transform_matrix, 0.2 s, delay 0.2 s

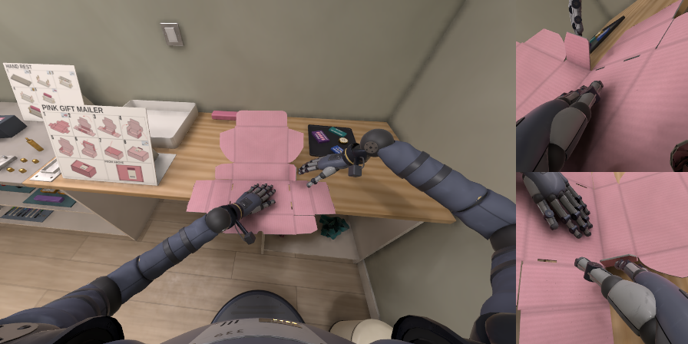R 508 -243 878, -10 -14 -99, 58 80 -17, 48, tips 78 82 85, 25 140 101, 5 149 105, -17 144 99, -39 123 85. L 468 -1 756, 26 -21 -94, -71 62 -33, 29, tips 56 -104 74, 27 -143 97, 4 -154 102, -18 -145 98, -40 -123 85. Base. Head 0 49. Camera 126 0 1374, 66 0 -75, 0 -100 0
right matrix: -0.807 0.582 -0.100 0.508 0.590 0.796 -0.136 -0.243 0.001 -0.169 -0.986 0.878; gripper: 0.048; thumb: 0.078 0.082 0.085; index: 0.025 0.140 0.101; middle: 0.005 0.149 0.105; ring: -0.017 0.144 0.099; little: -0.039 0.123 0.085
left matrix: -0.651 -0.714 0.258 0.468 -0.759 0.615 -0.211 -0.001 -0.008 -0.333 -0.943 0.756; gripper: 0.029; thumb: 0.056 -0.104 0.074; index: 0.027 -0.143 0.097; middle: 0.004 -0.154 0.102; ring: -0.018 -0.145 0.098; little: -0.040 -0.123 0.085
base: 0.000 0.000 0.000
head: -0.001 0.849

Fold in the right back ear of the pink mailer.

right matrix: -0.807 0.581 -0.102 0.510 0.590 0.796 -0.136 -0.243 0.002 -0.170 -0.985 0.877; gripper: 0.096; thumb: 0.018 -0.032 0.109; index: 0.022 0.130 0.107; middle: 0.004 0.132 0.108; ring: -0.013 0.132 0.104; little: -0.030 0.125 0.083
left matrix: -0.651 -0.733 0.198 0.464 -0.759 0.630 -0.164 0.002 -0.004 -0.258 -0.966 0.739; gripper: 0.015; index: 0.029 -0.146 0.092; middle: 0.003 -0.135 0.118; ring: -0.017 -0.142 0.101; little: -0.040 -0.123 0.084
